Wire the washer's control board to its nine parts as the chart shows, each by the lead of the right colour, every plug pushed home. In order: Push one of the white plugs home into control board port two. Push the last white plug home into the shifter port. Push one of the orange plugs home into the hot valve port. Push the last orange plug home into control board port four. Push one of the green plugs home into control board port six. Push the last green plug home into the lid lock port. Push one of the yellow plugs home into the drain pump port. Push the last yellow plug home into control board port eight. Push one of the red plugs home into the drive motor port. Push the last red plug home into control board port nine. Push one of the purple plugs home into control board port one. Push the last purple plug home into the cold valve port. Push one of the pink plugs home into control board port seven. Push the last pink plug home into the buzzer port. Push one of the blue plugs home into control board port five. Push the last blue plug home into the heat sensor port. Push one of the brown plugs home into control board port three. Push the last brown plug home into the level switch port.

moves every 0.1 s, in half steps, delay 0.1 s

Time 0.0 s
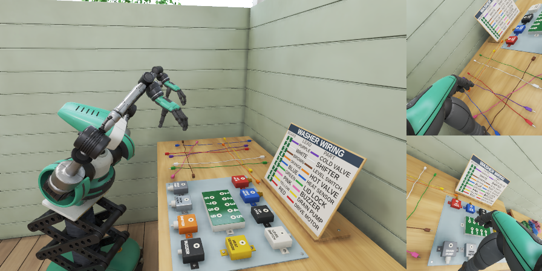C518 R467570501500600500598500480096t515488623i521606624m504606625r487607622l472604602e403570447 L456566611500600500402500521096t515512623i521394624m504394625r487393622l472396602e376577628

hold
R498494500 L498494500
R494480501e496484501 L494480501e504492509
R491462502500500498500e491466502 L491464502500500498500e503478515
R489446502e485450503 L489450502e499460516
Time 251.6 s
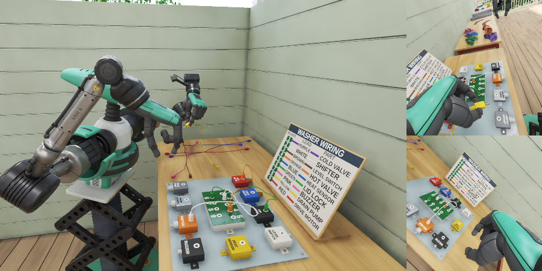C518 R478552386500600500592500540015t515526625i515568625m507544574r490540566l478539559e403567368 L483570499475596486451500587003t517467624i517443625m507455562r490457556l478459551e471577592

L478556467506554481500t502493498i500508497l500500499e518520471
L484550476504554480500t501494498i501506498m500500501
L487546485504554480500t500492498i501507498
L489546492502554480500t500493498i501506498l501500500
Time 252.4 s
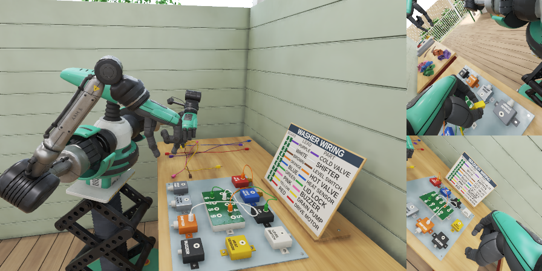C518 R478552386500600500592500540015t515526625i515568625m507544574r490540566l478539559e403567368 L479591492500600500525500597004t517467624i516443625m507455563r490457556l478458551e475588584

L496544499492554480500
L496544499490554482500e496528499
L496544499487554483500
L496544501487554485500t500493498i501508497
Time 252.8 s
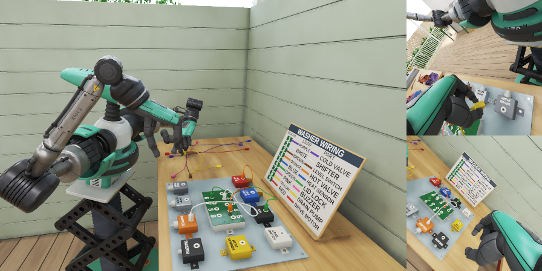C518 R478552386500600500592500540015t515526625i515568625m507544574r490540566l478539559e403567368 L478600491512599491559500581004t517467624i516443625m507455563r490457556l478458551e474594584

L496544501487554485500t500494498
L496544499484554487500
L496546499484550489500i501507498
L498550500485544493500t500493498
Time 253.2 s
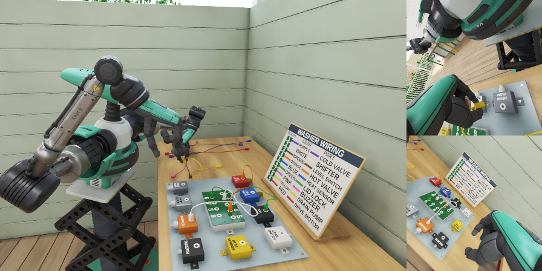C518 R478552386500600500592500540015t515526625i515568625m507544574r490540566l478539559e403567368 L478608490516596475585500553004t517468624i516443625m507455563r490457556l478458551e473601583

L498540502489532496500
L498520502495518497500
L500504500
hold
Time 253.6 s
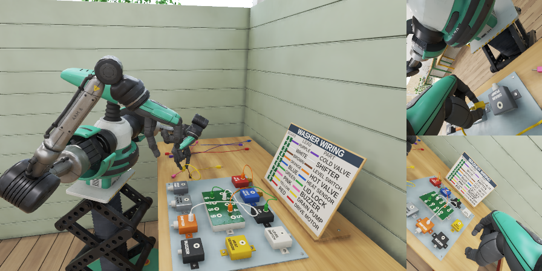C518 R478552386500600500592500540015t515526625i515568625m507544574r490540566l478539559e403567368 L477615490513593466593500536004t517468624i516443625m507455563r490457556l478458551e471605582

hold
L500516500496510499500
L500534502492520498500t499493499
L500542502492524498500
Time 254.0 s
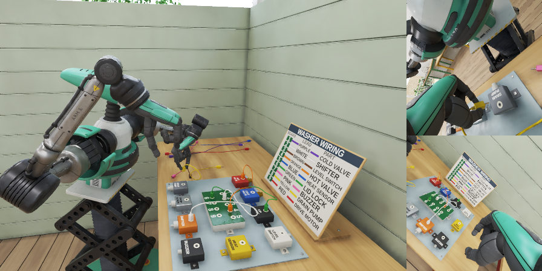C518 R478552386500600500592500540015t515526625i515568625m507544574r490540566l478539559e403567368 L477617490512593464595500532004t517468624i516443625m507455563r490457556l478458551e471607582

L500538500492520498500
L498532500496512499500e493508503
L498526500498506500500
L500518502
